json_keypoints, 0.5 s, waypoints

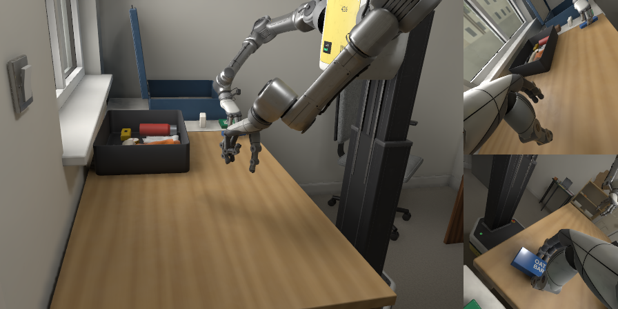R 366 -395 19, -1 1 -100, -22 98 1, 36, tips 14 23 134, 26 75 135, 7 76 135, -11 45 62. L 518 283 152, 0 0 -100, -56 83 0, 69, tips 12 -8 134, 26 -93 135, 7 -94 136, -11 -44 71. Base. Camera 789 1218 551, -23 -90 -36, -97 23 5
{"right": {"points": [366.8, -397.0, 138.9, 372.0, -422.8, 18.5, 359.8, -368.0, 19.3], "thumb": [14.1, 23.1, 133.9], "index": [25.7, 75.2, 135.2], "middle": [7.2, 75.5, 135.0], "ring": [-10.8, 44.5, 61.8]}, "left": {"points": [517.6, 282.3, 272.2, 492.8, 319.5, 152.3, 543.0, 246.1, 152.1], "thumb": [11.6, -8.3, 134.2], "index": [26.0, -93.3, 135.3], "middle": [7.3, -93.6, 135.5], "ring": [-10.8, -43.7, 71.4]}, "base": [0.0, 0.0, 0.000]}

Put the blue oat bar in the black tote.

{"right": {"points": [366.3, -397.8, 163.9, 370.4, -415.8, 43.5, 361.4, -375.0, 44.3], "thumb": [14.0, 32.0, 132.1], "index": [25.3, 71.7, 134.5], "middle": [7.0, 71.1, 133.9], "ring": [-10.8, 46.9, 60.1]}, "left": {"points": [517.6, 282.7, 272.1, 492.7, 319.9, 152.1, 543.2, 246.2, 152.0], "thumb": [12.2, -8.6, 134.2], "index": [26.0, -93.5, 135.3], "middle": [7.2, -92.8, 135.6], "ring": [-10.8, -43.7, 71.5]}, "base": [0.0, 0.2, 0.000]}
